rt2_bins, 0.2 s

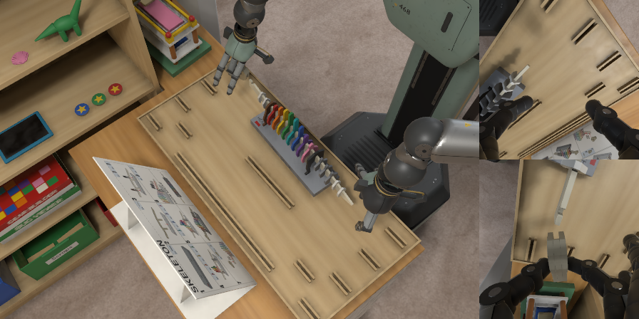R 482 -303 152, 10 -16 -98, 94 35 4, 13, tips 0 -17 144, 23 78 145, 0 14 146, -23 78 145. L 534 238 202, 11 -13 -98, 76 65 0, 60, tips 0 40 145, 23 -102 129, 0 -38 146, -23 -103 129. Base. Camera 971 438 1258, -25 -40 -88, -79 61 -5

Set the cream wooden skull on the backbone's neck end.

0 128 130 128 128 128 128 255 128 128 128 128 128 128 128 128 128 128 128 128 128 128 128 128 128 128 132 128 128 128 128 128 128 128 128 128 128 128 128 128 128 128
